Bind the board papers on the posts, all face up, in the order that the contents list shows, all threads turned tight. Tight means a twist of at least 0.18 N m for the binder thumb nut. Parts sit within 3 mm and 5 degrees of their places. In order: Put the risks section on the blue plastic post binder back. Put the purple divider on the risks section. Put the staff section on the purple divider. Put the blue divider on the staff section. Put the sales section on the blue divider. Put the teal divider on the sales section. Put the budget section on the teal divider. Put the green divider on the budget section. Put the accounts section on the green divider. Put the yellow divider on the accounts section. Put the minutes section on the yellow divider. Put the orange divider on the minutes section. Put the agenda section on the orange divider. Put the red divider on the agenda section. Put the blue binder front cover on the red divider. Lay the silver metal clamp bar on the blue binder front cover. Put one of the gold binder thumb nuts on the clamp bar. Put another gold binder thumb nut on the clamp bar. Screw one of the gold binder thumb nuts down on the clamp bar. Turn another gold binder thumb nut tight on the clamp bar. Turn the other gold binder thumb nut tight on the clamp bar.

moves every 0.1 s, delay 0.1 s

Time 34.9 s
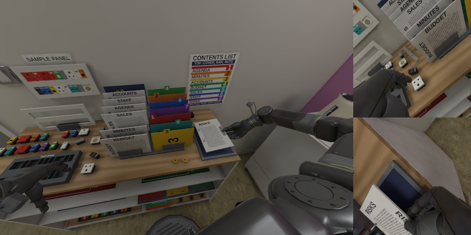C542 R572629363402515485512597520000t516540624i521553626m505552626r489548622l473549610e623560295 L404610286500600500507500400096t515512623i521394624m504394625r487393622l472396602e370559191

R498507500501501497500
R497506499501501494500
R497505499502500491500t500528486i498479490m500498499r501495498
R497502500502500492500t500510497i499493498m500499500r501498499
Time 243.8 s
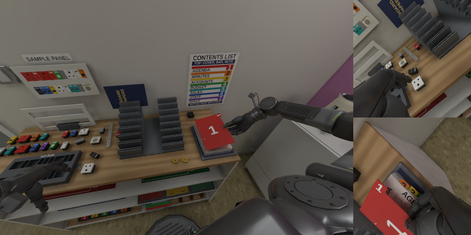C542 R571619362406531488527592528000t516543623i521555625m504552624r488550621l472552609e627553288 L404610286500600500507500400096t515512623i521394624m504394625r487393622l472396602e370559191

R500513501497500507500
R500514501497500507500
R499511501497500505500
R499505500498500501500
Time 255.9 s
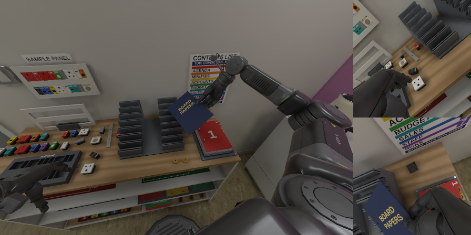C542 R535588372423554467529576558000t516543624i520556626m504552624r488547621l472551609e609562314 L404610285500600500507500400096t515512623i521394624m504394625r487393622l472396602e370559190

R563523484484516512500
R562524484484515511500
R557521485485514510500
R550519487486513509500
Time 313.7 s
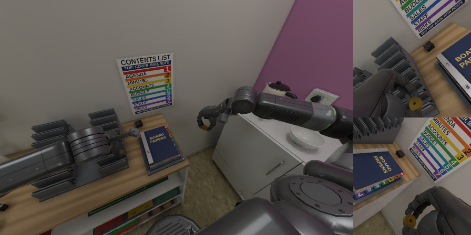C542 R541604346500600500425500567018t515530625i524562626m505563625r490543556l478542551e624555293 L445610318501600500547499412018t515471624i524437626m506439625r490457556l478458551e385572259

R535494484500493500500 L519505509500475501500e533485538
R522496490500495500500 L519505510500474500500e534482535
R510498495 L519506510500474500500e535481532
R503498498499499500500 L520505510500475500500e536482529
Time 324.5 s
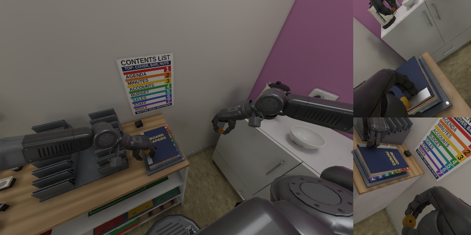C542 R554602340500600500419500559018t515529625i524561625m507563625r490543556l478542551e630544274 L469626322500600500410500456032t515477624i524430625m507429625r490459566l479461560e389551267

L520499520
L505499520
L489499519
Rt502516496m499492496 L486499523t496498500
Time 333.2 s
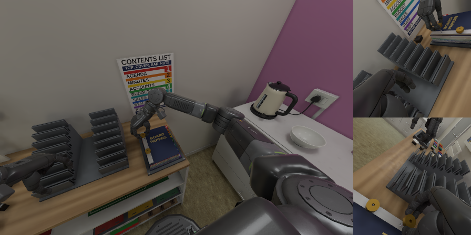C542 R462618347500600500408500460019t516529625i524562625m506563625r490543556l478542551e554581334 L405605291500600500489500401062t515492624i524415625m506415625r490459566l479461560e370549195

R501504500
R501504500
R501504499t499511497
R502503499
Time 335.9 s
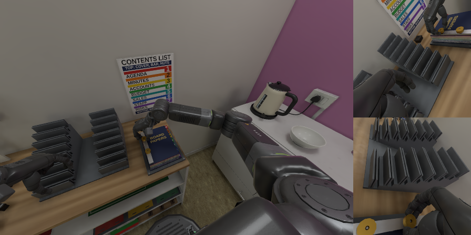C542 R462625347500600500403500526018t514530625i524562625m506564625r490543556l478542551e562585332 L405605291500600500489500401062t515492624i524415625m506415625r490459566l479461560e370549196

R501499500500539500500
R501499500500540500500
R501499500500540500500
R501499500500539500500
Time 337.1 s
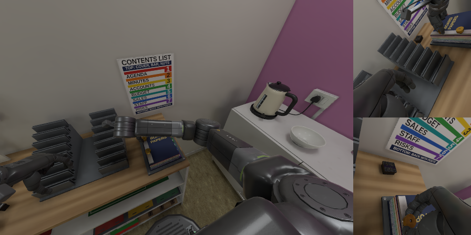C542 R462626347500600500530500595018t515530625i524562625m506564625r490543556l478542551e534591328 L405605291500600500489500401062t515492624i524415625m506415625r490459566l479461560e370549196

R502498500500540500500e470448506
R502498500500538500500t502511498i499495499m500494498e471461499
R502498500500532500500t500503499i500499499m500498499e476472496
R502498500500525500500t499500500i500501500m500501500e482482495
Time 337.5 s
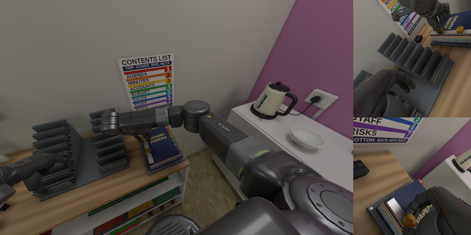C542 R462626347500600500574499567019t515529625i524562625m506564625r490543556l478542551e522572330 L405605291500600500489500401062t515492624i524415625m506415625r490459566l479461560e370549196

R502499500499514501500t500499500i500501500m500502500e490488498
Rt500499500i500502500m500502500
Rt501498500i500503500m500502500e497493500
R502499499500497500500t501494499i500506500m500505500r500499502l500499501
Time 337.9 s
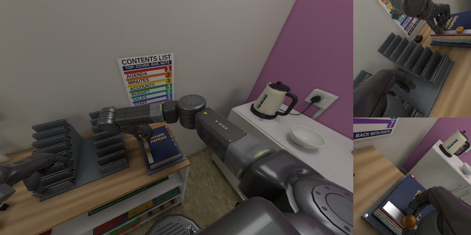C542 R462625347500600500585501553023t514527625i524565625m506566625r490543556l478542551e518566330 L406605291500600500489500401062t515492624i524415625m506415625r490459566l479461560e370549196

R502499499500488500500m500504500r500498504l500498504e502483503
R502500499500477500500t500497499r500497505l501497504
R502499501500463500500t499500500r500499506l501499505e519480510
R501500500500453500500t500501500
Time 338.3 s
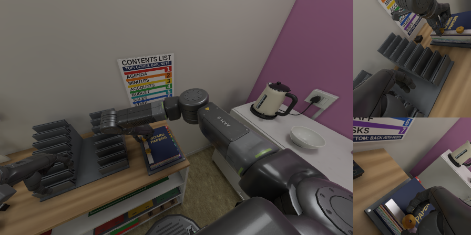C542 R462626347500600500572500570033t515522624i524570625m506570625r490540560l478539555e520561331 L406605291500600500489500401062t515492624i524415625m506415625r490459566l479461560e370549196

R501499500500448500500r500500504l501500503
R501499499500447501500l500500502
R501498500500447501500r500500502l500500502
R501499499500447500500r500500501
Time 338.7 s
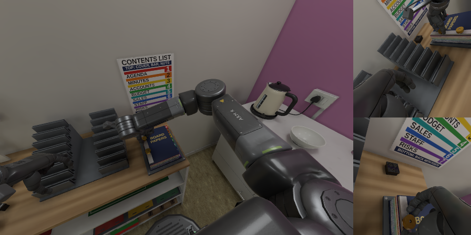C542 R462626348500600500507500600033t515523624i524570625m506571625r490540565l478539558e533555336 L405605291500600500489500401062t515492624i524415625m506415625r490459566l479461560e370549196

R500498499500447500500e542492505
R500499499500448501500
R501499500500448501500e537492501
R501499500500450501500
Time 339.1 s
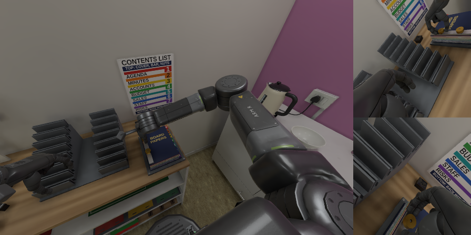C542 R462626347501600500439501579033t515523624i524570625m506571625r490540566l478539559e550552338 L405605291500600500489500401062t515492624i524415625m506415625r490459566l479461560e370549196

R501498500500458501500e515488499
R500498501499466501500 Le500498500
R501499501499470500500
R500498501500471501500
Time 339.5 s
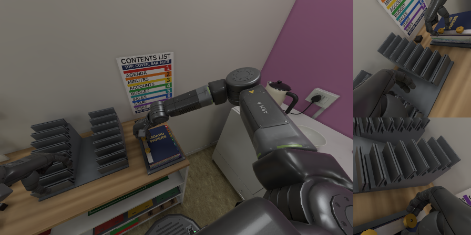C542 R462625347501600499406501534032t515523624i524570625m506570625r490540566l478539559e557547337 L405604291500600500489500401062t515492624i524415625m506415625r490459566l479461560e370549195

R501501500501470501500e507523501
R501499500500470501500e505536502
R502499499500470500500e503540500
R502500499500469500500e496539499
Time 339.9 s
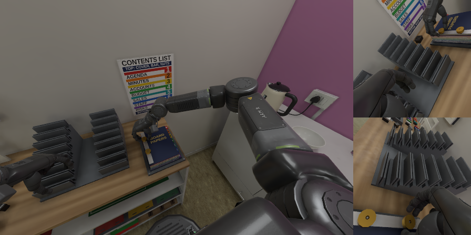C542 R461626347500600500400500494033t515523624i524570625m506570625r490540566l478539559e559553338 L405605291500600500489500401062t515492624i524415625m506415625r490459566l479461560e370548196

R501497499500469501500
R503500496500478500500
R505499492501489500500
R514499490
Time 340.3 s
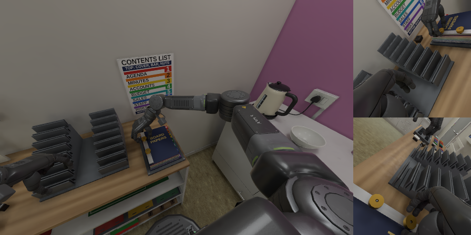C542 R462626346500600500408500460033t515523624i524570625m506570625r490540566l478539559e556565337 L405605291500600500489500401062t515492624i524415625m506415625r490459566l479461560e370549195

R522499491
R514499500
R498500513
R488500525m500496499
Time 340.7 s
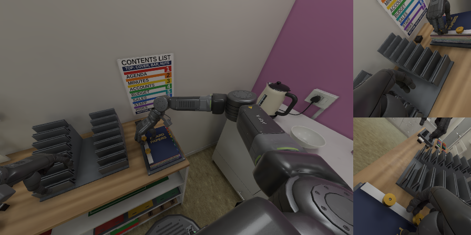C542 R467626344500600500409500459034t515523624i524570625m507574626r490540566l478539559e561565337 L405605291500600500489500401062t515492624i524415625m506415625r490459566l479461560e369549196

R487500532
R481500518m499493498e474500501
R475500498m500498499e475499500 L502499501
R484499483m500500501e489497500
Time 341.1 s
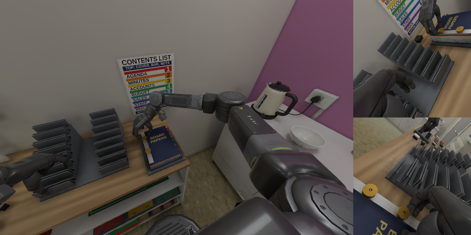C542 R460626352500600500409500459032t515523624i524571625m506569625r490540566l478539559e553566337 L405605291500600500489500401062t515492624i524415625m506415625r490459566l479461560e370549195

R503499479m500501501e507496501
R512498478
R510499475
R505498479t506505500
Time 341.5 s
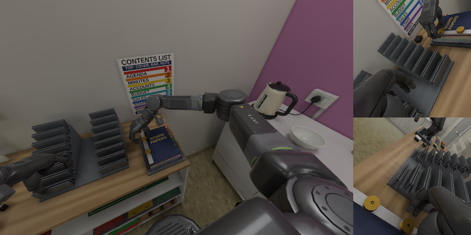C542 R460626345500600501409501459037t511518624i524570625m506570625r490540566l478539559e553565337 L405605290500600500489500401062t515492624i524415625m506415625r490459566l479461560e370549195

hold
R500499497
Rt499500500
hold
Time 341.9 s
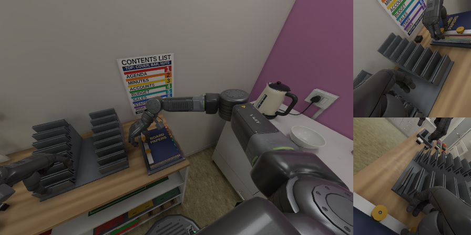C542 R460626341500600500409500459031t516524624i524570625m506570625r490540566l478539559e555564338 L405605291500600500489500401062t515492624i524415625m506415625r490459566l479461560e370549196

R508499502
R523499506
R528499511
R513499516
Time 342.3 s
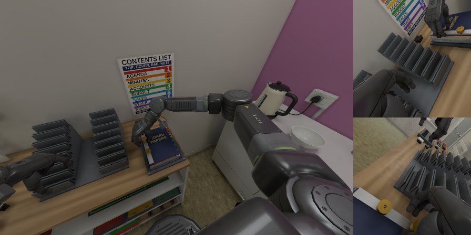C542 R465626342500600500409500460032t515523624i524570625m506570625r490540566l478539559e559565337 L405605291500600500489500401062t515492624i524415625m506415625r490459566l479461560e370549196

R494499522e486501501
R487499530500500500500e478501501
R484499527m499494498e475501501
R477500508m499495498e474501500
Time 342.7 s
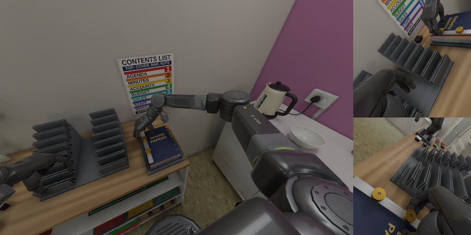C542 R463626351500600500409500459035t515523624i525575626m506572626r490540566l478539559e557566338 L405605291500600500489500401062t515492624i524415625m506415625r490459566l479461560e370549196

R477500489i499495499m500499500e480499500
R493499479i499499500m500501501
R509498478
R513498476
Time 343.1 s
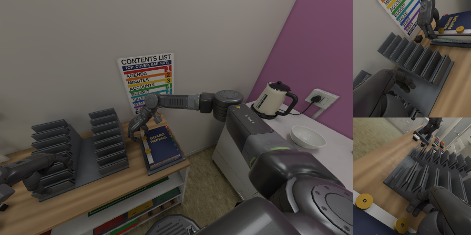C542 R458626347500600500409500459033t511522624i523570625m506570625r490540566l478539559e551565337 L406605290500600500489500401062t515492624i524415625m506415625r490459566l479461560e370549195

R514499478t506503500
R524499489t508506500
R527498504t505506500
R512499516t500501500i501500500e507500499
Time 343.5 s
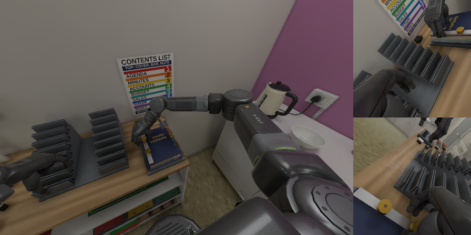C542 R465625342500600500409500459032t516523624i523570625m506570626r490540566l478539559e559565337 L405605291500600500489500401062t515492624i524415625m506415625r490459566l479461560e370549196

R494499523e486500501
R487500531e477502501
R485500527m499494498e475503501
R477500508e474501500
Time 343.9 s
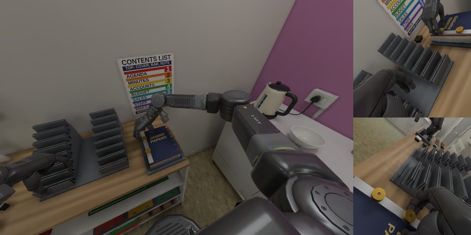C542 R463626351500600500409500459035t516524624i525574626m506572626r490540566l478539559e557565338 L405605291500600500489500401062t515492624i524415625m506415625r490459566l479461560e370549196

R477499489i498495499m500499500
R493498479i499499500
R510498479m500501500
R513499476
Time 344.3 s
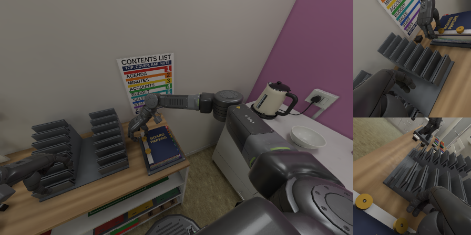C542 R458626347500600500409500459033t512522624i523570625m506570625r490540566l478539559e551565337 L406605291500600500489500401062t515492624i524415625m506415625r490459566l479461560e370549195

R514499478t506503500
R524499489t507506500e524496499
R527499504t504506499
R512499516t500501500
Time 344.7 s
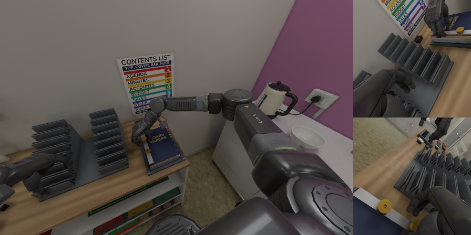C542 R465626342500600500409500459032t516523624i523570626m506571625r490540566l478539559e558564337 L405605291500600500489500401062t515492624i524415625m506415625r490459566l479461560e370549196

R494500522
R487500530
R485500527m499495499
R478500508m500496500e473499501
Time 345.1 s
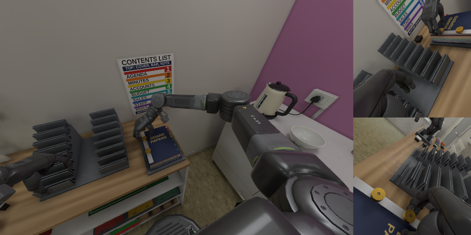C542 R463626351500600500409500459035t515524624i524574626m506572625r490540566l478539559e557566338 L405605291500600500489500401062t515492624i524415625m506415625r490459566l479461560e370549196

R478500489m500499500
R494498480
R509498478
R513498475
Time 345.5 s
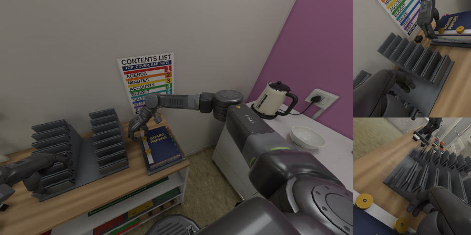C542 R458626348500600500409500459033t512522625i523570626m506570625r490540566l478539559e551565337 L406605291500600500489500401062t515492624i524415625m506415625r490459566l479461560e370549195

R514499477
R524499489t507506500
R527499505t504506499e525499498
R512499517t501501500e507499499
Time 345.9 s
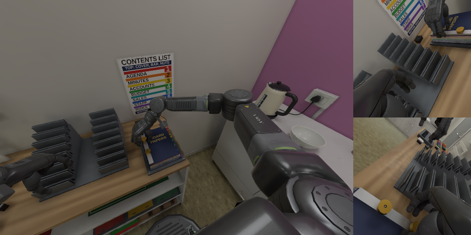C542 R465626342500600500409500459032t516523625i523570626m506570625r490540566l478539559e559564337 L405605291500600500489500401062t515492624i524415625m506415625r490459566l479461560e370549196

R494499523t499500500e486501501
R487500530e478503501
R485500527t499499500m499494499
R477499509
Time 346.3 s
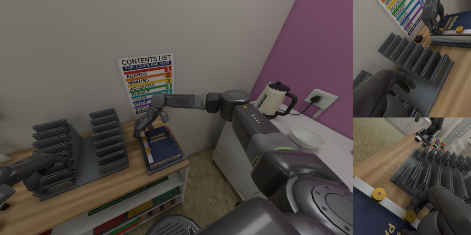C542 R463626351500600500409500459034t515524624i524574626m506572625r490540566l478539559e557565338 L405605291500600500489500401062t515492624i524415625m506415625r490459566l479461560e370549196

R478499489m500499500
R493499479m500501500
R509498479
R513498476
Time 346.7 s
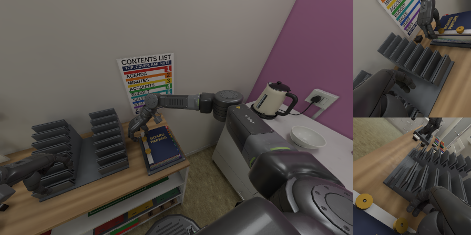C542 R458626348500600500409500459034t512522624i523570626m506570625r490540566l478539559e551565337 L405605291500600500489500401062t515492624i524415625m506415625r490459566l479461560e370549195

R514499478t506503500e517495500
R524499489t508506500e524495499
R527499504t505506500e523496499
R513500516t500501500e508503499
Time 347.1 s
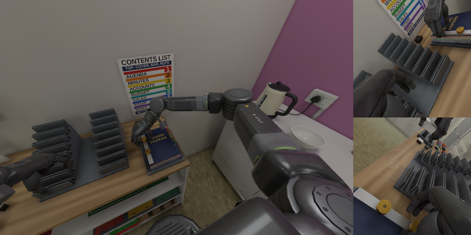C542 R465626342500600500409500459032t516523625i523570626m506571625r490540566l478539559e558564337 L405605291500600500489500401062t515492624i524415625m506415625r490459566l479461560e370549196

R494500522e488505500
R487500530e477505501
R485499528m499494499e475503501
R477499509e474501500
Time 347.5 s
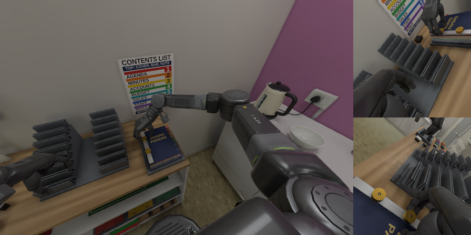C542 R463626351500600500409500459035t516524625i524575626m506572625r490540566l478539559e557565338 L405605291500600500489500401062t515492624i524415625m506415625r490459566l479461560e370549196

R477499489i499496499m500499500e480499500
R493499479i500499500m500501500e499498500
R510498478e515496501
R513498476e516494501
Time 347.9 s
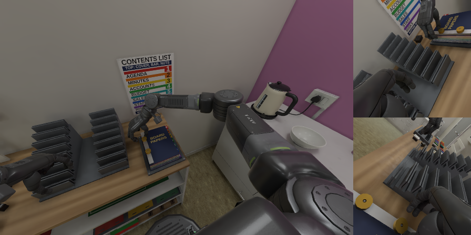C542 R458626348500600500409500459032t511523624i523570625m506570625r490540566l478539559e551565337 L405605291500600500489500401062t515492624i524415625m506415625r490459566l479461560e370549195

R509499476t507501500e512498500
R504499482t511505500e505499500
R500499491t509508499
Rt502503500
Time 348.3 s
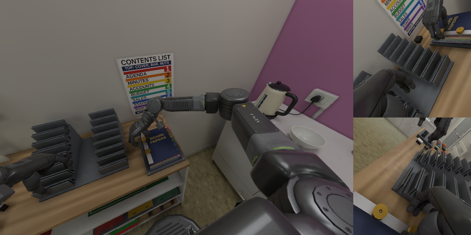C542 R460626340500600500409500459033t516522624i524570626m506571625r490540566l478539559e555564337 L405605290500600500489500401062t515492624i524415625m506415625r490459566l479461560e369549195

Rt498500500
hold
hold
R508499506
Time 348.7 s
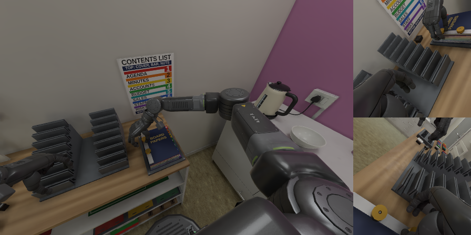C542 R460626341500600500409500459032t516524624i524570626m506571625r490540566l478539559e555563337 L405605291500600500489500401062t515492624i524415625m506415625r490459566l479461560e370549195

R512499512
R508499516
R500499514
R497499508
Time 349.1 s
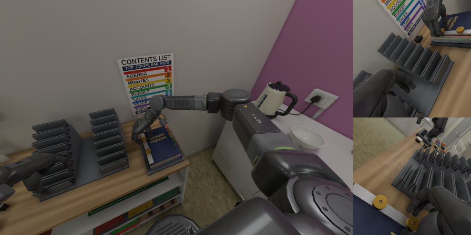C542 R462626346500600500409500459032t516523624i524570626m506571625r490540566l478539559e557564337 L405605291500600500489500401062t515492624i524415625m506415625r490459566l479461560e370549196

R499499503
hold
hold
hold
R501499498
